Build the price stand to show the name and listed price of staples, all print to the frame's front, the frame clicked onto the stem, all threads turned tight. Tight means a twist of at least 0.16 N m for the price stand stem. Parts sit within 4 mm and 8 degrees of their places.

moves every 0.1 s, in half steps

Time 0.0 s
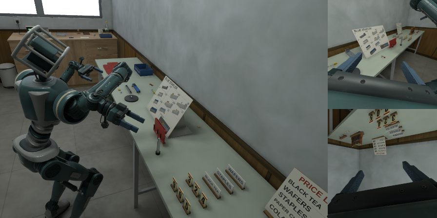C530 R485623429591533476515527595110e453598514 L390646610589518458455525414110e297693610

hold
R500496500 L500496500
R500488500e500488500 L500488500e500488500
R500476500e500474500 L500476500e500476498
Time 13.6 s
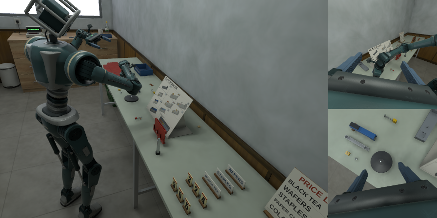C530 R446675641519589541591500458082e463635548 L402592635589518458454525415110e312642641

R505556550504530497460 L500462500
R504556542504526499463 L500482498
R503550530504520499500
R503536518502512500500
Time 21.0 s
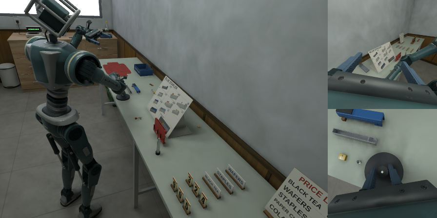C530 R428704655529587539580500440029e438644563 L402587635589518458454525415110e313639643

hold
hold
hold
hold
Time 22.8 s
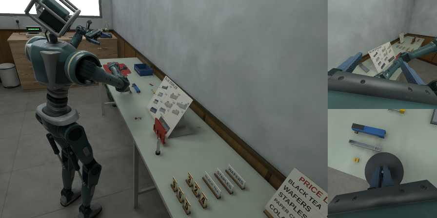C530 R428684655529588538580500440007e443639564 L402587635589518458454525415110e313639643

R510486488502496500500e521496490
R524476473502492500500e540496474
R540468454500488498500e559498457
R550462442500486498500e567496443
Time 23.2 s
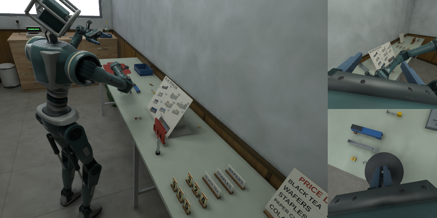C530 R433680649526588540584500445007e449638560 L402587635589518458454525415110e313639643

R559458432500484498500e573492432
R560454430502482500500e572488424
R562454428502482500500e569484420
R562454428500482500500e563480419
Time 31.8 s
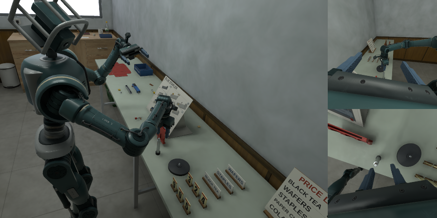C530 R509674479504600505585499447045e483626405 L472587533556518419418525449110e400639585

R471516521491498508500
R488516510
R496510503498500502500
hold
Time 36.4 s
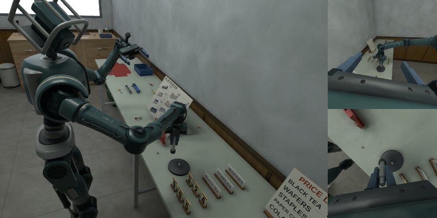C530 R527678464500600500600500502017e484622402 L472587533556518419418525449110e399639585

R542508464500466498500
R533518472500474500500
R523524482500482500500
R511526492
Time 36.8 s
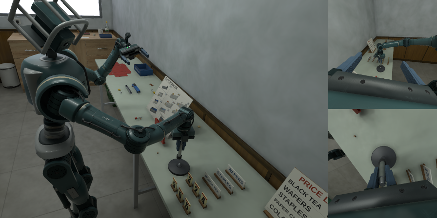C530 R534681458500600500598500522017e484621401 L472587533556518419418525449110e399639585

R504520497
R500512500
hold
hold
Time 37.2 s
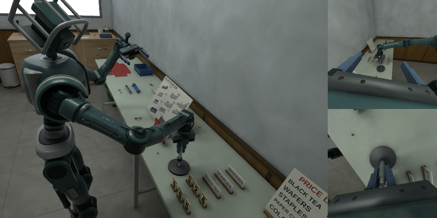C530 R535684458500600500597500523017e484623402 L472587533556518419418525449110e399639585

hold
R500500498
R500504498
R501508496
R501510496
R501510496
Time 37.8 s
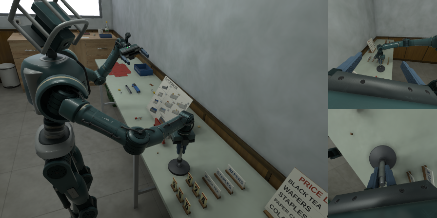C530 R535686457500600500597500523017e484623402 L472587533556518419418525449110e399639585

R501510496
R501510496498498500500
R502510498
R502510500
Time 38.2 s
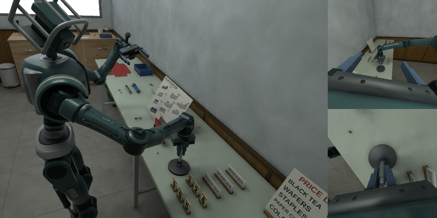C530 R535688456500600499597500524017e483624402 L472587533556518419418525449110e399639585

R500510500
R500510500
R500508500
R500508500
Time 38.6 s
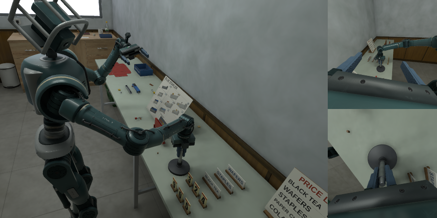C530 R535690457500600500597500524017e483625403 L472587533556518419418525449110e399639585

R500508500
R500508498
R500500500
hold
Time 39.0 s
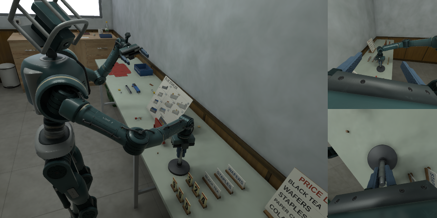C530 R535691457500600499597500524017e483625403 L472587534556518419418525449110e399639585

hold
hold
hold
hold
R500498498502542500500
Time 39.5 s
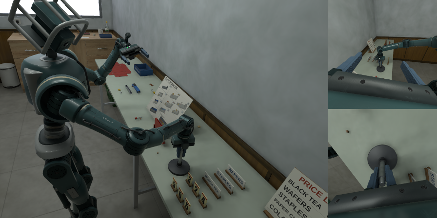C530 R535691457500600499597500524017e483625403 L472587533556518419418525449110e399639585

R500500498502584500500
R500500498502606502500
R500500498502608502500
R500500498502608502500
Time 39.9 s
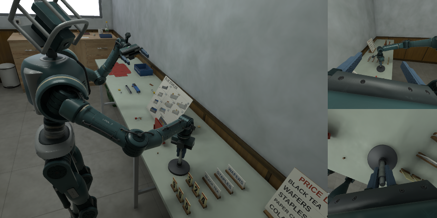C530 R535691457500600499587499451017e482627403 L472587533556518419418525449110e399639585

R500500498502606502500
R500500498502606502500e498506498
R500500498503608504500
R500500498503608504500
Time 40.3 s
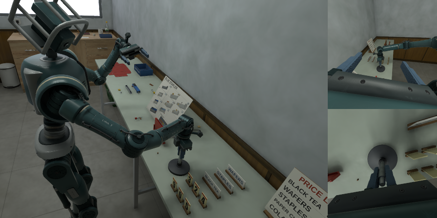C530 R535691457501600499529499404017e482629404 L472587533556518419418525449110e400639585

R500500498503608504500
R498500498503608504500
R498500498503608504500
R500500500502606502500
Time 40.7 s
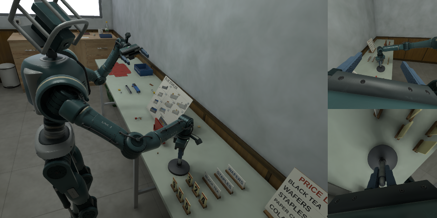C530 R535691457501600499463499407017e481632405 L472587533556518419418525449110e400639585

R500500500502606502500e496506501
R500500500504606501500
R500500500504606501500
R500500500504606501500
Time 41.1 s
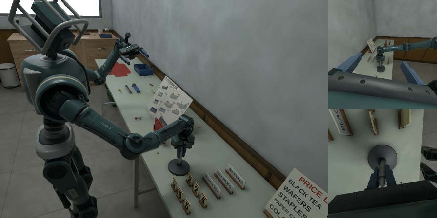C530 R535691457500600498409500458017e480634406 L472587533556518419418525449110e400639585

R502500500504606501500
R502500498504606501500
R500500498502598502500
R500500498502564500500
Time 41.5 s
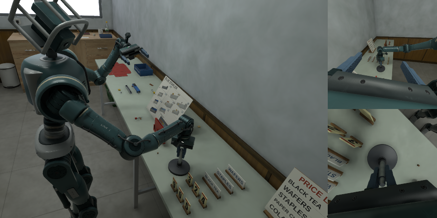C530 R535691457500600499407500536017e478637407 L472587533556518419418525449110e399639585

hold
R500500498502504500500
hold
R500500498502500500510
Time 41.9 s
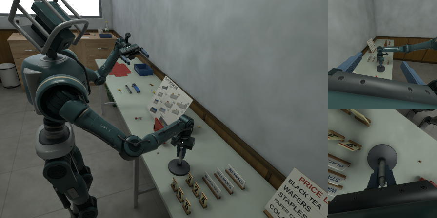C530 R535691457500600499409501541017e478638408 L472587533556518419418525449110e400639585

R500500498502500500509
hold
hold
R500500502500490500500
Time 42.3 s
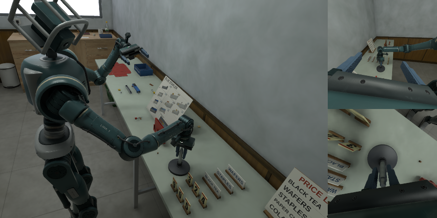C530 R535691457500600500409500541026e478638407 L472587533556518419418525449110e400639585

R500500502500452500500e505488495
R500500502500412498500
R500500500500392498500
R500500500500386498500
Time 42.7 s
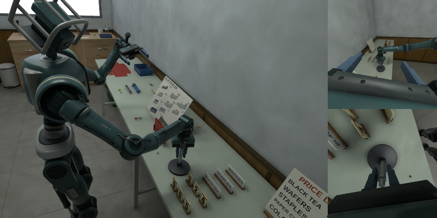C530 R535691457500600500400500490026e479635406 L472587533556518419418525449110e399639585

R500500500500386498500
R500500500500386498500e509482492
R500498502500386498500
R500498500500386498500
